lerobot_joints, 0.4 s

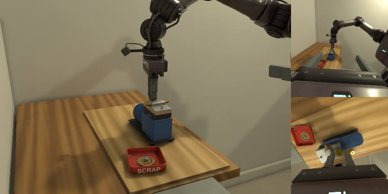R joints 122 34 -134 80 -69 30 -32, 569 -280 152, 0 0 -100, -28 -96 0, 31. L joints 56 61 -37 90 -65 58 -130, 513 173 334, -3 -99 -10, -100 2 7, 110. Torso joints 731. Base. Camera 963 470 434, -42 -85 -33, -90 44 1
{"right_j1.pos": 121.9, "right_j2.pos": 33.8, "right_j3.pos": -134.4, "right_j4.pos": 80.3, "right_j5.pos": -69.4, "right_j6.pos": 29.7, "right_j7.pos": -32.2, "right_grip.pos": 29, "left_j1.pos": 56.2, "left_j2.pos": 60.7, "left_j3.pos": -37.0, "left_j4.pos": 89.8, "left_j5.pos": -64.6, "left_j6.pos": 58.5, "left_j7.pos": -130.1, "left_grip.pos": 100, "t1.pos": 730.7, "forward.pos": 0.0, "left.pos": 0.0, "turn_left.pos": 0.0}

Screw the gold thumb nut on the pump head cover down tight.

{"right_j1.pos": 122.8, "right_j2.pos": 33.1, "right_j3.pos": -135.9, "right_j4.pos": 80.6, "right_j5.pos": -68.3, "right_j6.pos": 30.6, "right_j7.pos": -83.1, "right_grip.pos": 29, "left_j1.pos": 56.2, "left_j2.pos": 60.7, "left_j3.pos": -37.0, "left_j4.pos": 89.8, "left_j5.pos": -64.6, "left_j6.pos": 58.5, "left_j7.pos": -130.0, "left_grip.pos": 100, "t1.pos": 729.8, "forward.pos": 0.1, "left.pos": -0.1, "turn_left.pos": 0.0}
